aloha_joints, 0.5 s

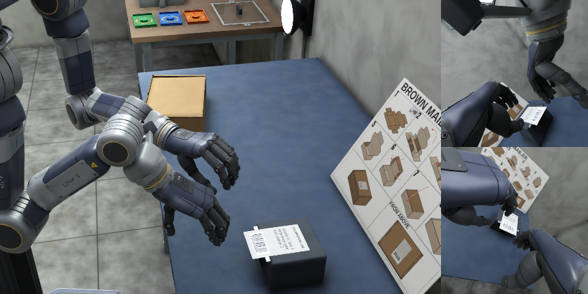R joints 23 5 -17 124 5 -92 -4, 419 -221 952, 1 0 -100, 100 0 1, 72, tips 15 3 125, 21 90 126, 4 90 125, -13 91 122, -27 91 108. L joints -16 7 -35 102 -34 -36 37, 460 -131 990, 58 -34 -74, -64 37 -67, 32, tips 15 -23 124, 21 -70 125, 4 -71 125, -12 -71 121, -27 -73 109. Torso joints 636. Base. Camera 506 -969 1638, -4 83 -55, 100 5 0
[-0.285, 0.122, -0.602, 1.785, -0.597, -0.628, 0.643, 0.33, 0.015, -0.023, 0.124, 0.021, -0.070, 0.125, 0.004, -0.071, 0.125, -0.012, -0.071, 0.121, -0.027, -0.073, 0.109, 0.409, 0.081, -0.304, 2.172, 0.089, -1.598, -0.068, 0.75, 0.015, 0.003, 0.125, 0.021, 0.090, 0.126, 0.004, 0.090, 0.125, -0.013, 0.091, 0.122, -0.027, 0.091, 0.108, 0.636, 0.000, 0.000, 0.000]

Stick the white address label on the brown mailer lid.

[-0.311, 0.031, -0.550, 1.588, -1.389, -0.334, 1.400, 0.34, 0.015, -0.023, 0.124, 0.021, -0.071, 0.126, 0.004, -0.071, 0.125, -0.012, -0.071, 0.121, -0.027, -0.073, 0.109, 0.449, 0.104, -0.265, 2.178, 0.140, -1.632, -0.124, 0.75, 0.015, 0.004, 0.125, 0.021, 0.090, 0.126, 0.004, 0.090, 0.125, -0.012, 0.091, 0.122, -0.028, 0.093, 0.108, 0.636, 0.000, 0.000, 0.000]
